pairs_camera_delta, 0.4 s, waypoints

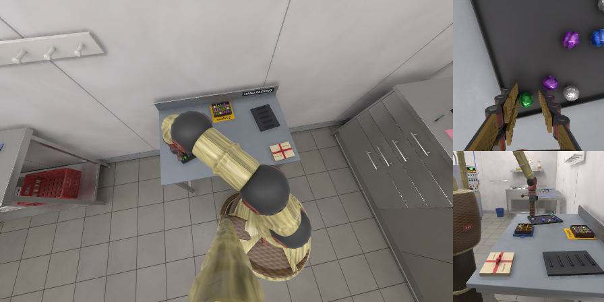R -279 31 1022, 0 37 93, 95 -29 12, 34. Base. Camera 998, 0 -36 -93

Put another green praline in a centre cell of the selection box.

position x=+0 y=+1 z=+2 rotation rx=+0.0 ry=+0.0 rz=-0.1 grip=-13 | base forward=+0 left=+0 turn_left=+0.0
